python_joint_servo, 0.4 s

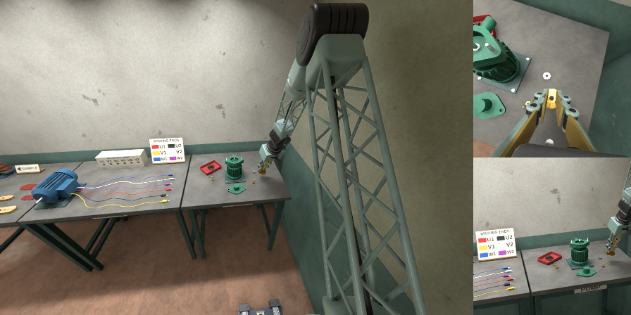R joints 8 45 109 67 8 -85, 893 -73 104, 40 8 -91, 20 -98 1, 19. Torso joints 157. Camera 67 200 803, 81 -9 -58, -11 -99 0
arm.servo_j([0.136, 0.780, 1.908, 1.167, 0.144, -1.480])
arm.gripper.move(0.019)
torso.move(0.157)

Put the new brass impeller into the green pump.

arm.servo_j([0.098, 0.692, 1.889, 0.613, 0.190, -0.863])
arm.gripper.move(0.000)
